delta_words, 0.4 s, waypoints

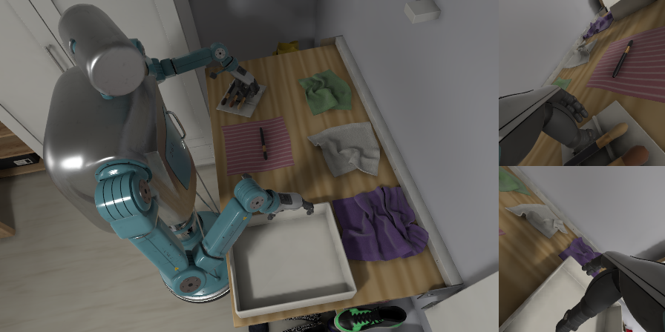R 21 963 440, 0 100 0, 98 0 18, 96, tips 15 -12 123, 21 106 124, 4 106 125. L -122 1068 1064, 0 100 0, -94 0 33, 25, tips 15 -27 124, 21 -66 125, 4 -67 125. Base. Camera 1915, -9 84 54, 99 11 0

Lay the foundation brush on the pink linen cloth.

R right 0 tipright 1t500500500i500500500m500500500 L left 9 down 10 away 35 cw 4 close 1t500500500m500500500 B500500500
